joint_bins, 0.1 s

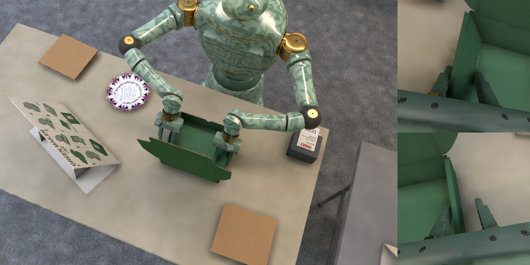R joints 114 31 -105 102 80 -78 100, 652 -117 794, 54 4 -84, 6 -100 -1, 44. L joints 103 36 -91 107 80 -93 106, 638 140 792, 54 2 -84, 5 -100 1, 44. Torso joints 143. Base. Camera 1118 223 2140, -38 -15 -91, -40 92 1

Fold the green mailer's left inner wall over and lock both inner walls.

128 128 128 129 128 127 129 102 128 128 128 129 128 127 129 102 128 128 128 128
